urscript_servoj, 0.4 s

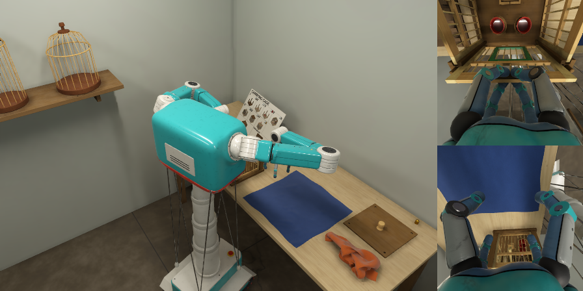R joints 55 73 -66 141 76 -84 -35, 287 -269 235, 1 -1 -100, -43 90 -1, 100, tips 0 -57 123, 56 0 123, 0 56 123, -56 0 123. L joints 73 37 -78 131 -104 89 46, 274 99 232, 0 0 -100, 48 -88 0, 8, tips 0 11 122, 10 0 122, 0 -11 122, -10 0 122. Torso joints 586. Base. Camera -884 -936 1353, 60 55 -59, 66 -75 -2
servoj([0.9607, 1.2767, -1.1478, 2.4646, 1.3256, -1.4710, -0.6178]) # right
rq_move(54) # right
set_thumb([0.000, -0.057, 0.123]) # right
set_index([0.056, 0.000, 0.123]) # right
set_middle([0.000, 0.056, 0.123]) # right
set_ring([-0.056, 0.000, 0.123]) # right
servoj([1.2701, 0.6544, -1.3644, 2.2857, -1.8193, 1.5473, 0.7995]) # left
rq_move(239) # left
set_thumb([0.000, 0.011, 0.122]) # left
set_index([0.010, 0.000, 0.122]) # left
set_middle([0.000, -0.011, 0.122]) # left
set_ring([-0.010, 0.000, 0.122]) # left
set_torso([0.586])
set_base([0.000, 0.000, 0.0000])

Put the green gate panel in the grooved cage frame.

rq_move(53) # right
set_index([0.057, 0.000, 0.123]) # right
set_middle([0.000, 0.057, 0.123]) # right
servoj([1.2510, 0.6486, -1.3847, 2.2739, -1.8513, 1.5373, 0.7918]) # left
rq_move(255) # left
set_thumb([0.001, -0.001, 0.115]) # left
set_index([-0.011, 0.001, 0.107]) # left
set_middle([0.003, 0.008, 0.110]) # left
set_ring([0.007, 0.001, 0.112]) # left
set_base([0.000, 0.000, 0.0004])
